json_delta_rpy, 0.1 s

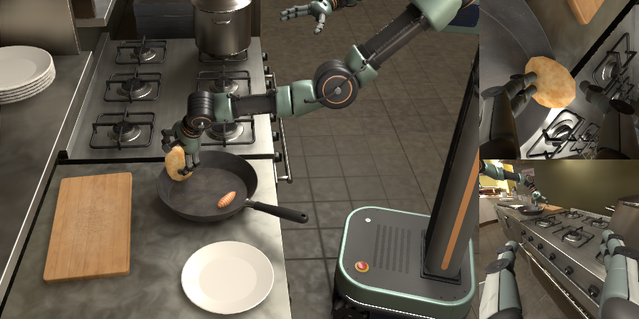R 486 -351 155, 46 88 -13, 89 -45 10, 126, tips 0 -75 146, 12 74 147, -12 74 147. L 690 362 60, 45 -24 -86, 76 -41 51, 67, tips 0 41 146, 12 -42 146, -12 -43 146. Camera 194 1445 974, 22 -75 -62, -96 -27 -1

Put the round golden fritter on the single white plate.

{"left": {"position": {"x": -0.9, "y": 0.4, "z": -0.5}, "grip": 0.45, "thumb": {"thumb_x": 0.0, "thumb_y": -1.8, "thumb_z": 0.0}, "index": {"index_x": 0.0, "index_y": 1.3, "index_z": 0.0}, "middle": {"middle_x": 0.0, "middle_y": 1.2, "middle_z": 0.0}}}
